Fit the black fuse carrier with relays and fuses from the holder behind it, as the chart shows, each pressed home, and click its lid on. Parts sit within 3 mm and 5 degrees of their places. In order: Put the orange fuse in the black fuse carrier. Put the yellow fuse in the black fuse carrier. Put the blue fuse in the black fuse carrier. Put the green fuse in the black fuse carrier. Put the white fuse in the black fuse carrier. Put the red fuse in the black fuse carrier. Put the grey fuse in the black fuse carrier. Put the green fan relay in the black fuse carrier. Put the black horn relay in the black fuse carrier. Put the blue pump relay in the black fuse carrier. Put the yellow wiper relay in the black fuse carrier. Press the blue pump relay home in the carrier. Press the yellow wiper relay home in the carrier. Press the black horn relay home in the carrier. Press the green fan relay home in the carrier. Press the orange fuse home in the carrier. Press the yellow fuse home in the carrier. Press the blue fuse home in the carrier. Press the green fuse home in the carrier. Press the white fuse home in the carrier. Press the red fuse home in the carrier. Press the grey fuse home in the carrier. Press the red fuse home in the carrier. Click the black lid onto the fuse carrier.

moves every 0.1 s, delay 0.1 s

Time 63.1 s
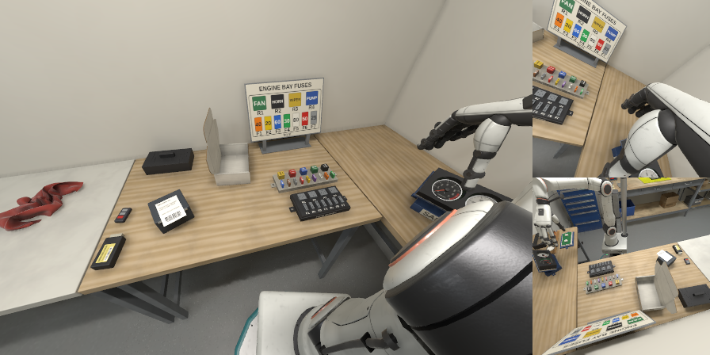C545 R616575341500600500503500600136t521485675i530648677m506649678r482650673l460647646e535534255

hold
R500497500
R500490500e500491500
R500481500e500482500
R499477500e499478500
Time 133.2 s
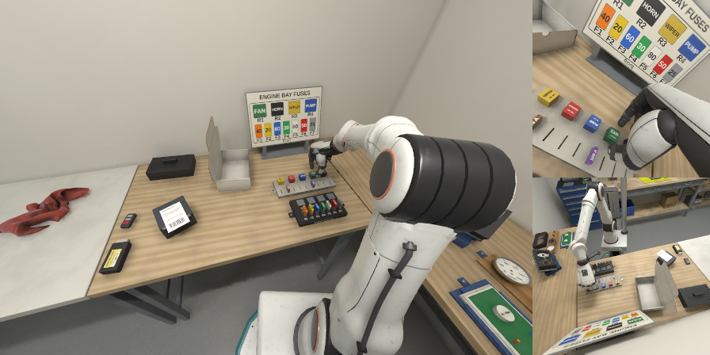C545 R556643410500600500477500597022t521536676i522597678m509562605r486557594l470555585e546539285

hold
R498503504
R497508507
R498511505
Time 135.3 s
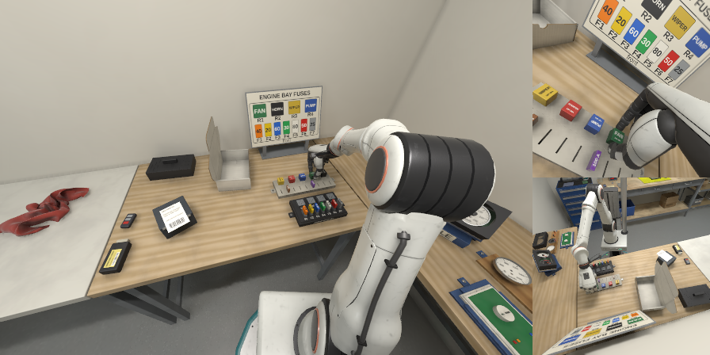C545 R555649412500600500477500597014t521537677i522584679m509562605r486557594l470555585e547541290

Rt505542485i507465483m500499495l501500496
Rt505545483i508461481m500500495r500500496l501501496
Ri508460481m500500495r500500496l501501496
Ri508460480m500500496r500500496
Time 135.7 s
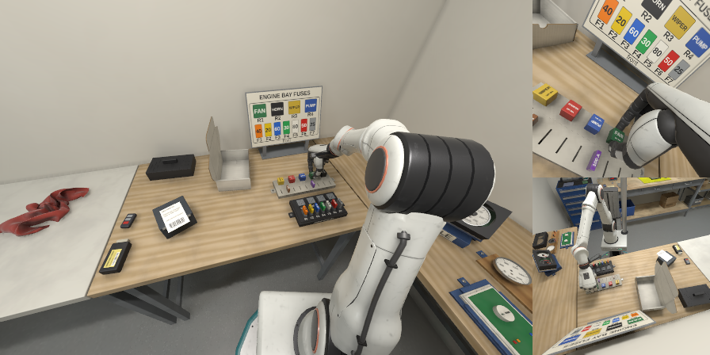C545 R555649412500600500477500597010t521541676i522583678m509562600r486557589l470556580e547541290

Rm500500496r500501496l501501497
Rm500500496r500501496l500501497
hold
R500495499m500500496r500501496l500501497
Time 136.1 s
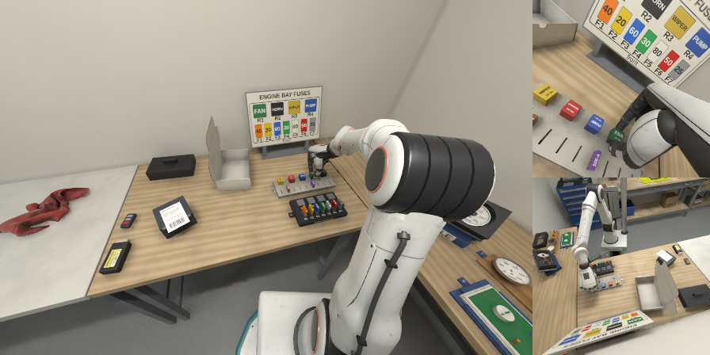C545 R555649412500600500477500597010t521541676i522583678m509562595r486558584l470558576e547541290

R500489499m500500496r499501496l500501497
R500480499
R500472499m500501497r499502498l500501498
R498465494500499500500
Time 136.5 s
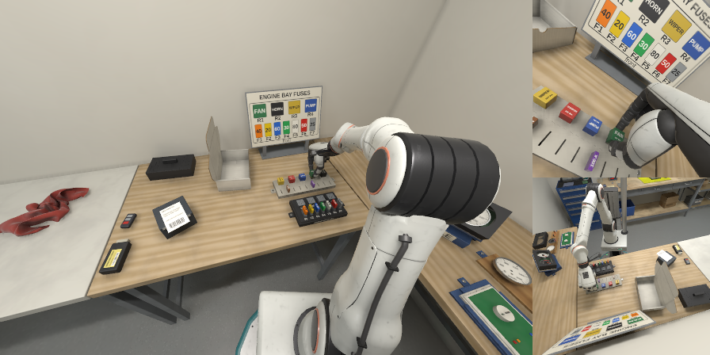C545 R555644412500600500477500597010t521541676i522583678m509563591r486559580l469559573e546540287

R494459486
R488466473
R482482460
R477496452
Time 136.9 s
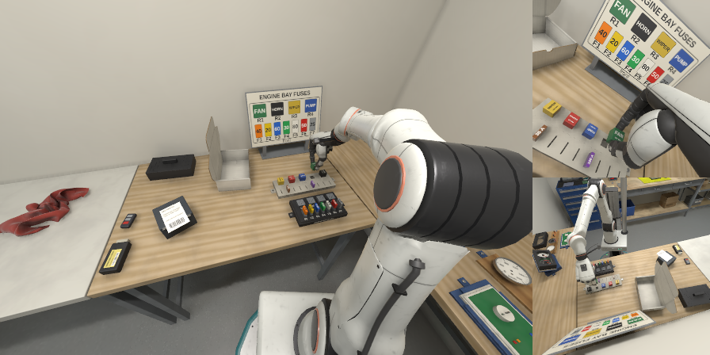C545 R551629404500600501476499597011t521541676i522583678m509564590r485560580l469559572e542536272

R476500450499501500500
R476500449
R476500449
R478506452
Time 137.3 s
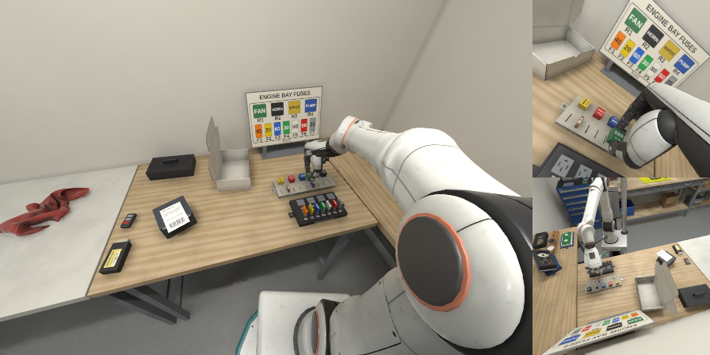C545 R541628383501600501477499597011t521541676i522583678m509564590r485560580l469559572e537534250

R481515458
R487521471498500501500
R493523485
R498518496
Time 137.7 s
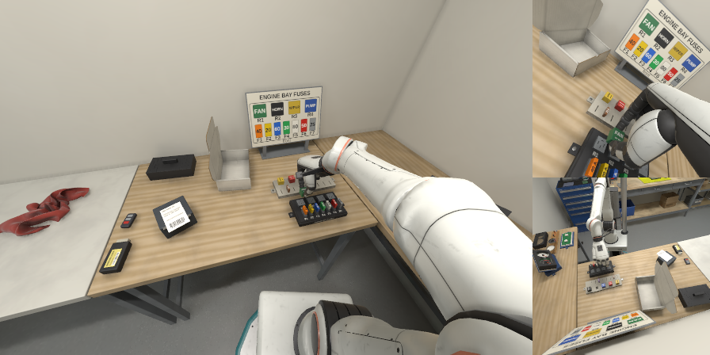C545 R535635368500600501478499597011t521541676i522583678m509564590r485560580l469559572e537536240

hold
hold
hold
hold
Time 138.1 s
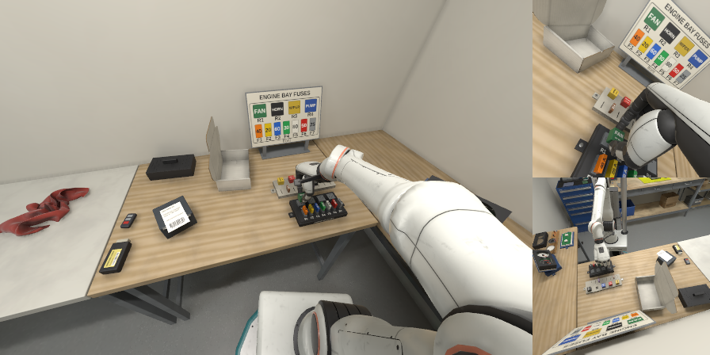C545 R534638368500600500477500597011t521541676i522583678m509564590r485560580l469559572e537535241

hold
R501500500
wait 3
R499502500500501500500
R499504501501502499500
R499505500
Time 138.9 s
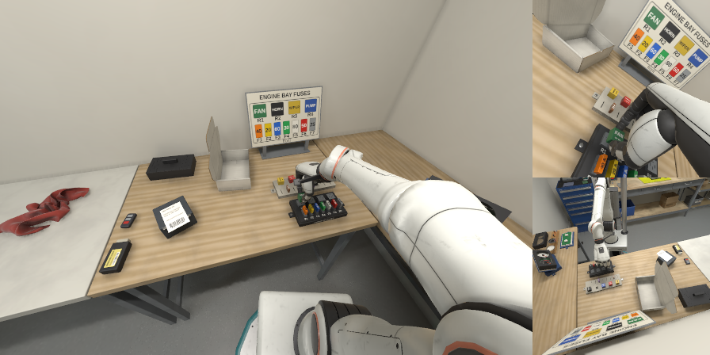C545 R534639368501600500479500598011t521541676i522583678m509564590r485560580l469559572e537535241

R500504500
R500505499
R501506500
R501507500
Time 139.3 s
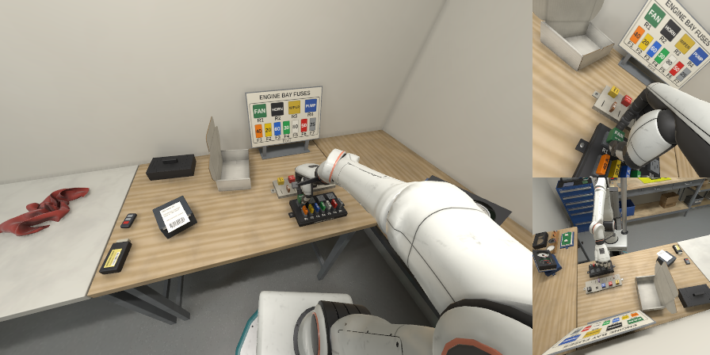C545 R534641368501600501479499598011t521541676i523583678m509564590r485560580l469559572e537535242

R500508499
hold
R500505500
hold
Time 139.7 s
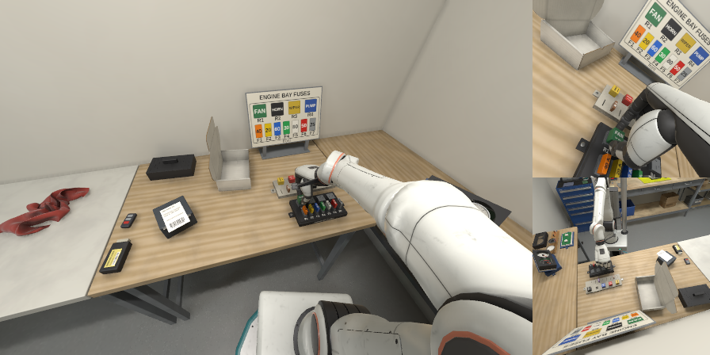C545 R534642368501600501479500598011t521541676i523583678m509564590r485560580l469559572e537535243

hold
R500503500t504533489i506469487m500500499r500501499
R500501500t501512497i502489496r500501500
Rt500499500i500501500m500500501r500499500
R501500500t500499500i500501500m500500501r500499500
R501499500t500499500i500502500
R500496500t500498500i500502500
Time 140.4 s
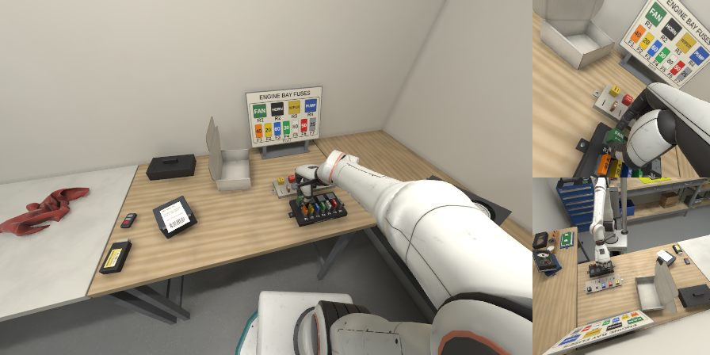C545 R534642368501600500479500598015t521539676i522585678m509564590r486560580l469559572e537535243

R500490500t500496500i499507500m500499502r500500502l500499502
R502485501500501500500t500493500i499511500m500497505r500499505
R508483510500505500500t500496500i499509500m500499505l501497507
R515484519500509500500t501500500m499499510r500498509l501498505
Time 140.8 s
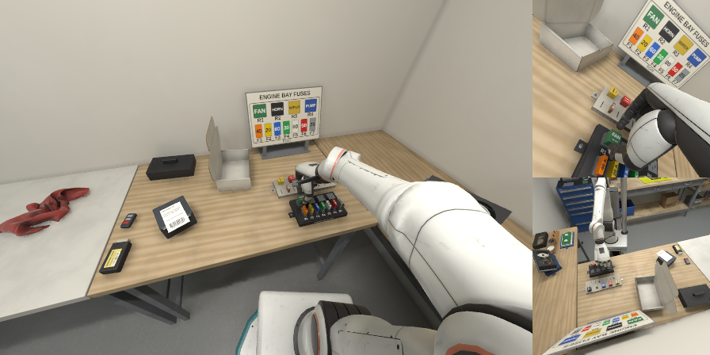C545 R535638369501600501481500598023t521533676i522594678m509561594r486559583l469558574e537535242

R518489523499515500500t501503500l501498508
R517496522499520500500m500500507r500499506
R516499521500522499500t500502500r500500503l501499505
R516499521501522499500m500501503r500500503
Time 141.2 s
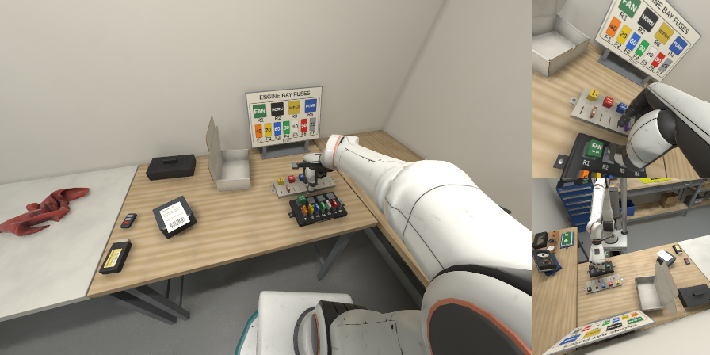C545 R542634378500600499505501600023t522535676i521598678m509561602r486557591l469556583e538534249

R517499522501523499500m500501503
R518500523501524499500
R520500527501527498500
R522499529500530498500
